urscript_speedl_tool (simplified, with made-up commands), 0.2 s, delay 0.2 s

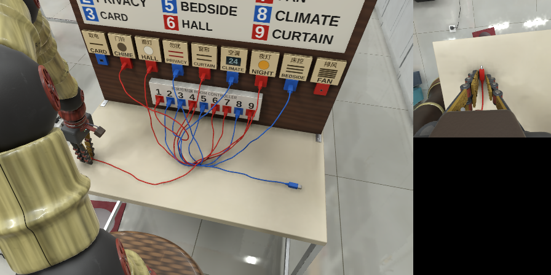R -425 797 634, -12 99 3, 29 0 96, 20. Camera 820, -1 74 67, 100 1 0

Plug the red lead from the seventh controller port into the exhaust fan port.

speedl(in_tool([0.002, 0.000, 0.000, 0.00, 0.00, 0.00]), a=5)
rq_move(255)
